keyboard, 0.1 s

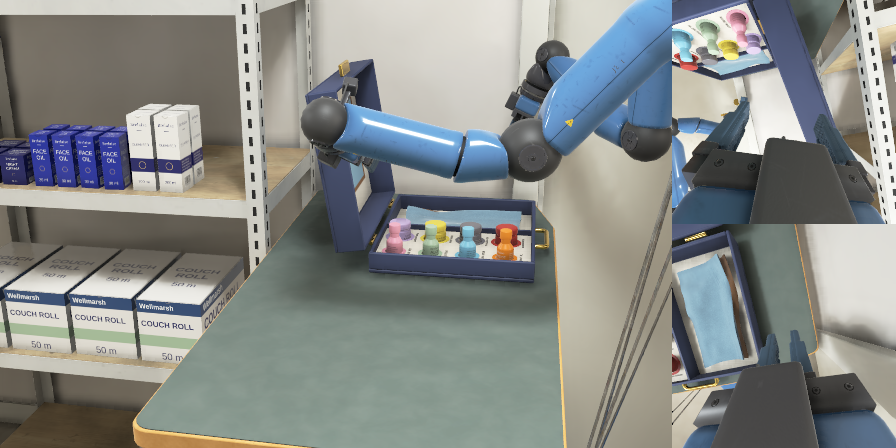R 394 502 1970, -39 91 10, 26 0 97, 20. L 13 395 1512, 17 45 88, -86 -36 35, 94. Base. Camera 661, -1 33 94, 100 2 0

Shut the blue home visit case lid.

L> a5 r5 w3 i2 l3
